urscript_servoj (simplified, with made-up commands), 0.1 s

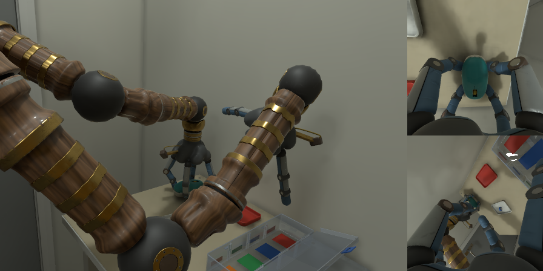R joints 34 36 -33 101 58 -104 -153, 742 -174 1045, 22 58 -78, -97 8 -21, 30, tips 0 -25 179, 146 0 157, 0 25 179, -146 0 157. L joints -52 68 98 78 -70 -78 -73, 740 104 825, 0 1 -100, -73 69 1, 71, tips 0 46 177, 46 -1 177, 1 -45 177, -44 1 177. Torso joints 402. Camera 130 -756 1366, 58 75 -31, 81 -59 7
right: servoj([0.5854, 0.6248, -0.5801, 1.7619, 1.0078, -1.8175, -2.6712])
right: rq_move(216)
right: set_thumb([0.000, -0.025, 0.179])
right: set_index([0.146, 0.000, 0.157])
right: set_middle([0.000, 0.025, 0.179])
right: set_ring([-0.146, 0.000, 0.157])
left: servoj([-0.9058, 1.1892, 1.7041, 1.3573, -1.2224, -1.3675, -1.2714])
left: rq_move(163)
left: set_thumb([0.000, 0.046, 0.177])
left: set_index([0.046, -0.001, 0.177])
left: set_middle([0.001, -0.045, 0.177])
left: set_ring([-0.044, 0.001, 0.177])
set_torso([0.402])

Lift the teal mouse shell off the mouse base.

right: servoj([0.6377, 0.6988, -0.7673, 1.7576, 0.9466, -1.7972, -2.6115])
right: rq_move(215)
left: servoj([-0.9061, 1.1836, 1.7105, 1.3536, -1.2159, -1.3578, -1.2716])
left: rq_move(182)
left: set_thumb([0.001, 0.038, 0.174])
left: set_index([0.033, 0.003, 0.173])
left: set_middle([-0.003, -0.033, 0.173])
left: set_ring([-0.033, -0.003, 0.173])
